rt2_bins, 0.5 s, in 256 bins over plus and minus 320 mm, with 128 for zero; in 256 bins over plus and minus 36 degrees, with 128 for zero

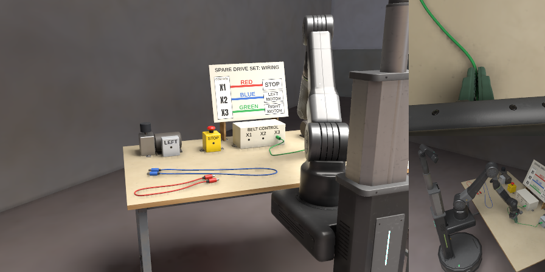R 518 -303 30, 19 -28 -94, -93 -36 -8, 3. Base. Camera -822 598 509, 94 -24 -26, -25 -97 -3

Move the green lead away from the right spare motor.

0 107 111 124 127 134 133 254 128 128 128
